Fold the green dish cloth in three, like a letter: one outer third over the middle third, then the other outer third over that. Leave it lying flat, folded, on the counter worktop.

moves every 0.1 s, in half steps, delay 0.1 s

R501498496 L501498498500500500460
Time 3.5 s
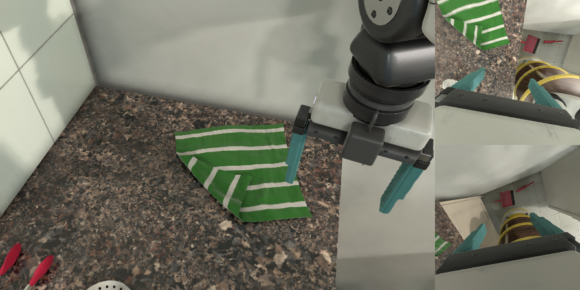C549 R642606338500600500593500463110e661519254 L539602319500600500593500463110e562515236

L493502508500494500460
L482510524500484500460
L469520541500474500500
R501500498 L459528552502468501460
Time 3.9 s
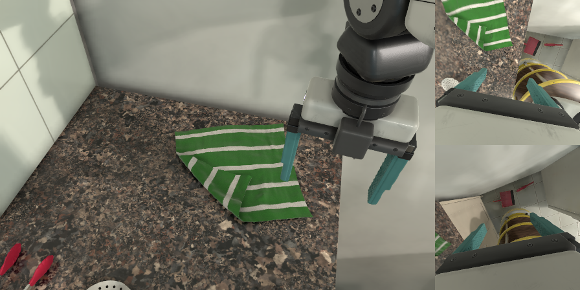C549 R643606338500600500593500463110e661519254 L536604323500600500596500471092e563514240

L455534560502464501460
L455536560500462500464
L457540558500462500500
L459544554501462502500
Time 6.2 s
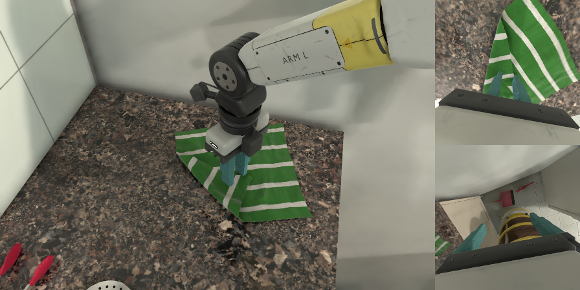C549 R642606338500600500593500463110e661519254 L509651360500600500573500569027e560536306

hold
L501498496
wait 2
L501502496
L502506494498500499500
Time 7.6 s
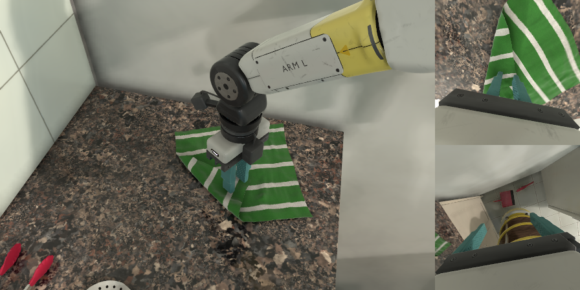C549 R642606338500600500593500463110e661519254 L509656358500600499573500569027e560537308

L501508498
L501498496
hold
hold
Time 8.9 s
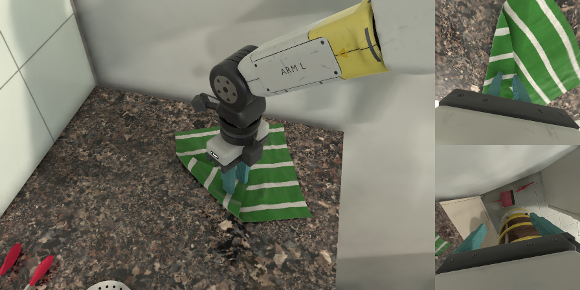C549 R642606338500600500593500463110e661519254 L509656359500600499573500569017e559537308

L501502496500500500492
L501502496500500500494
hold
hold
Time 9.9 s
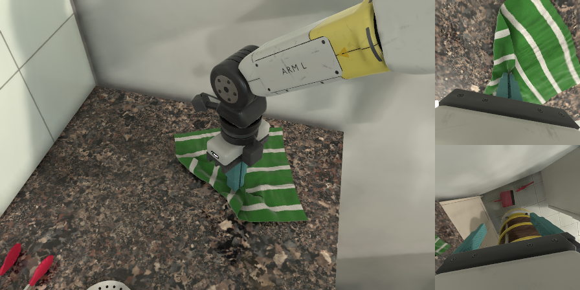C549 R642606338500600500593500463110e661519254 L509656358500600499573500569003e560537308

hold
L502502499500500500528
L502504499
hold
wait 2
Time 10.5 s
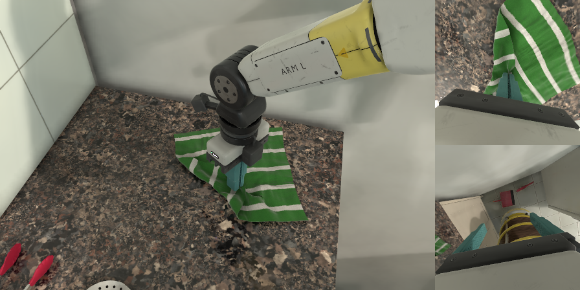C549 R642606338500600500593500463110e661519254 L509656359500600500573500569021e559537308

L501502496
L501496496
L503486497
L502478499
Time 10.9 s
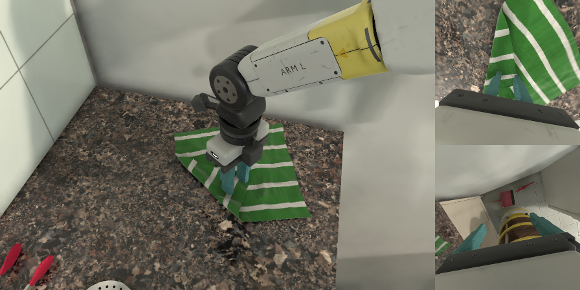C549 R642606338500600500593500463110e661519254 L509656358500600499573500569031e560536307

L501474498502500501500
L501482498
L501492496
hold
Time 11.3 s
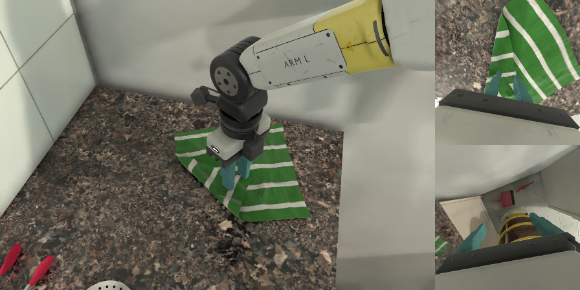C549 R642606338500600500593500463110e661519254 L509652358500600500573500569031e560535305

hold
L502498494498500501517
L501498490494500505500
L502500488496502507500
L504500487
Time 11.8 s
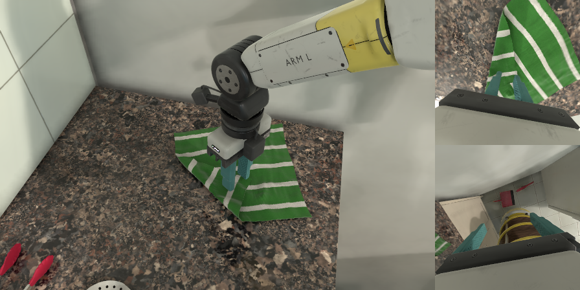C549 R642606338500600500593500463110e661519254 L509652358499600498573502569031e561535306

L503502489499500502500
L502506492
L501508496
L501508496
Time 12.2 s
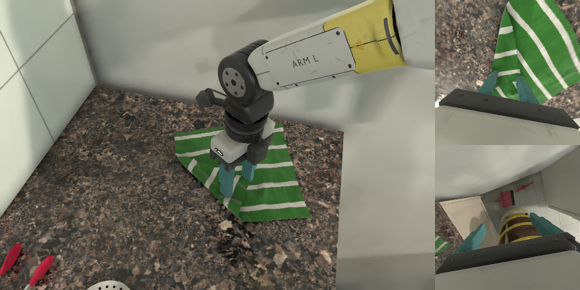C549 R642606338500600500593500463110e661519254 L510653356497600497573504568048e562534305

L501508496
L501510498
L501510498
L501510498
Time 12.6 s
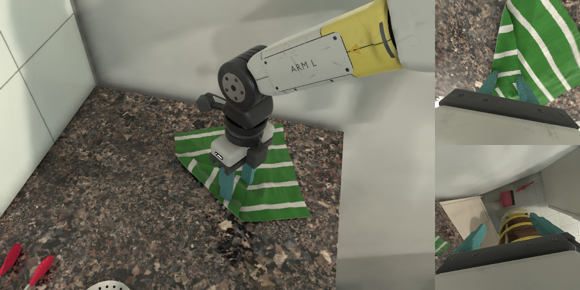C549 R642606338500600500593500463110e661519254 L510655356497600497573504568048e562535306

L501498498
hold
hold
hold
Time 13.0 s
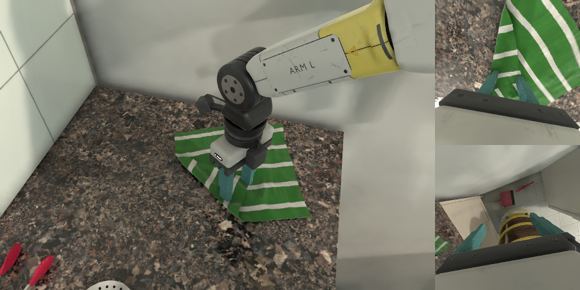C549 R642606338500600500593500463110e661519254 L509656356497600497573504568048e561535307

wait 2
L504498499500500500493
L508498502499500502490
L509498505498500501490
L507498504498500501500
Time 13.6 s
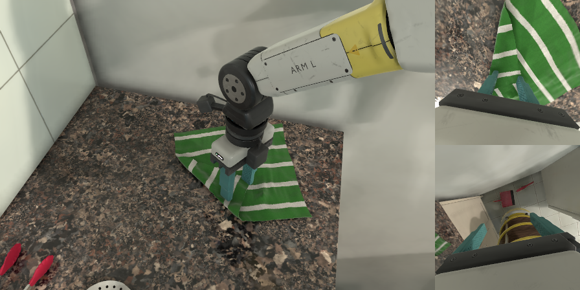C549 R642606338500600500593500463110e661519254 L510656356496600497573505568045e562536307

L506498502499500502487
L508498502499500502480
L508498502497500503500
L507498504497500503500
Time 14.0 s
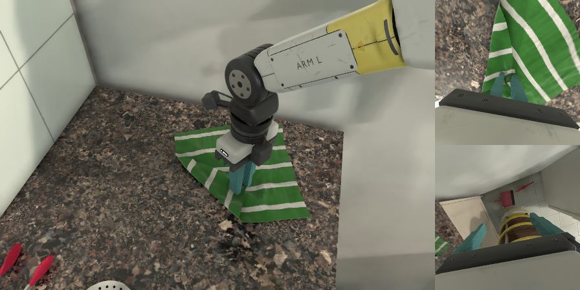C549 R642606338500600500593500463110e661519254 L512656357495600496573506568018e563536308

hold
hold
hold
L504498499498500501491
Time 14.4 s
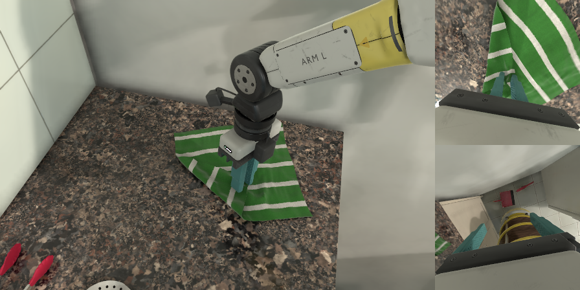C549 R642606338500600500593500463110e661519254 L512656358494600494573508568018e565536309

L506498502497500503491
L506498502496500505491
L506498502
L506500502
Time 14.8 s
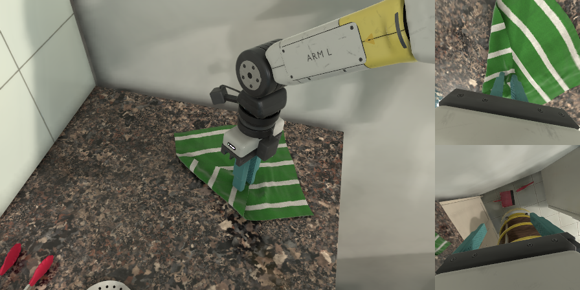C549 R642606338500600500593500463110e661519254 L513656359491599492573512568008e567537310

L504498501500500500495
hold
hold
hold
L494480492511502491500
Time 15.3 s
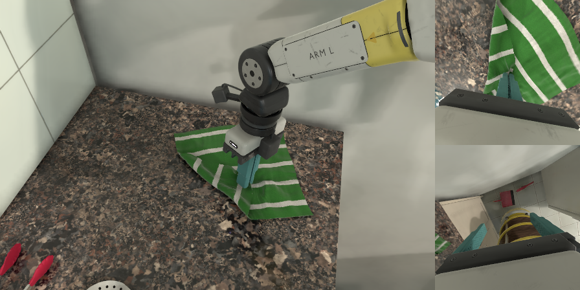C549 R642606338500600500593500463110e661519254 L514656360491599491573512568003e567537311

L488462486521502479500
L476450474526502475500
L470454468526502476500
L480470477517502484500
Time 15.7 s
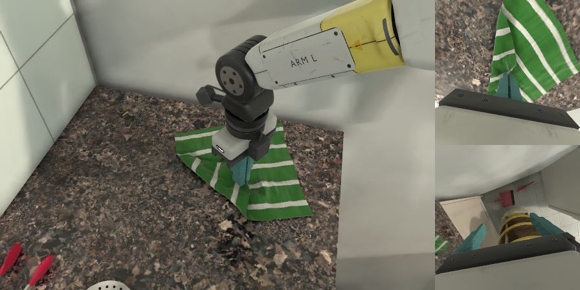C549 R642606338500600500593500463110e661519254 L511649357503600504574495567003e559532301

hold
L502498499
hold
hold
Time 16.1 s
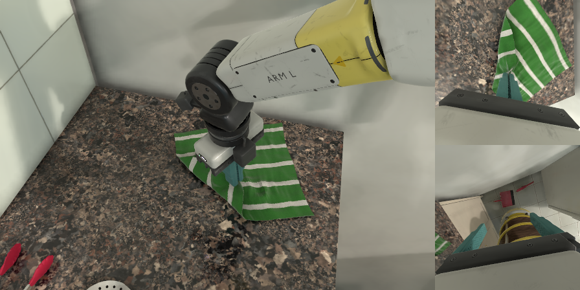C549 R643606338500600500593500463110e661519254 L508646354510599511574485566003e555530296

hold
L501498496
hold
L501500496
hold
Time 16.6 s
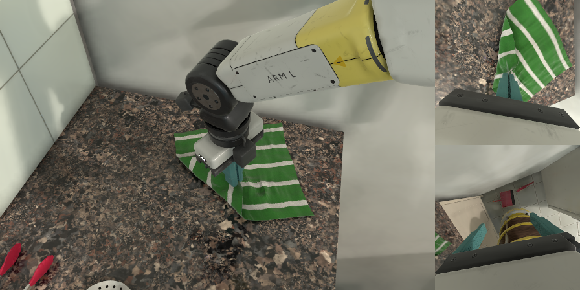C549 R642606338500600500593500463110e661519254 L508646354510599511574485566003e555530296

L501498498
hold
L488492486504502493500
L467482465516502482500
L452484450524502476500
